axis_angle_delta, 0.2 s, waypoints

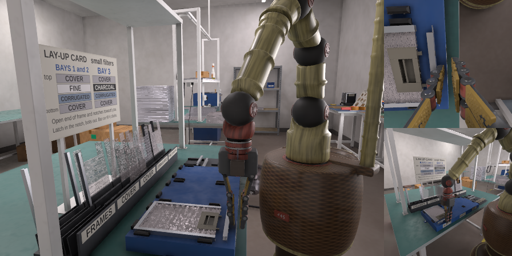R 539 74 815, 0 0 -100, -62 78 0, 13. Base. Camera 1003 461 1152, -63 -76 -17, -77 64 -2

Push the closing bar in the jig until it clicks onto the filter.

position: 1.5 -2.1 -0.4; rotation: 0.03 0.73 -0.68 0.2; gripper: 0.0
base: 0.0 0.0 0.0
